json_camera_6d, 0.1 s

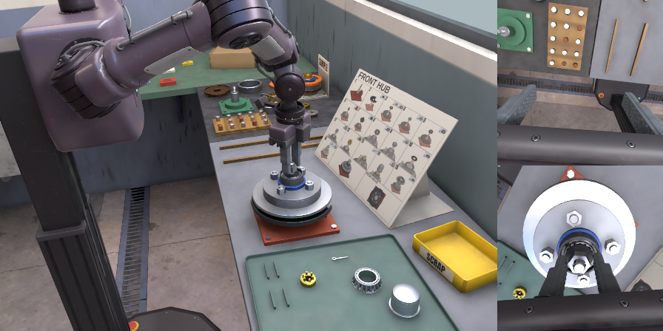R 104 -2 1077, 7 86 51, 61 -44 66, 33. L -80 -414 1443, 7 86 50, 21 48 -85, 110. Base. Camera 705, -7 -86 -50
{"right": {"position": [0.104, -0.002, 1.077], "rotation": [-0.790, -0.262, 0.555, 0.609, -0.439, 0.660], "gripper": 0.033}, "left": {"position": [-0.080, -0.414, 1.443], "rotation": [0.975, -0.165, 0.147, 0.209, 0.477, -0.854], "gripper": 0.110}, "base": [0.000, 0.000, 0.000]}

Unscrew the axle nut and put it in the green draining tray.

{"right": {"position": [0.105, -0.002, 1.076], "rotation": [-0.437, -0.426, 0.793, 0.897, -0.278, 0.344], "gripper": 0.033}, "left": {"position": [-0.080, -0.414, 1.443], "rotation": [0.975, -0.164, 0.147, 0.209, 0.477, -0.854], "gripper": 0.110}, "base": [0.000, 0.000, 0.000]}
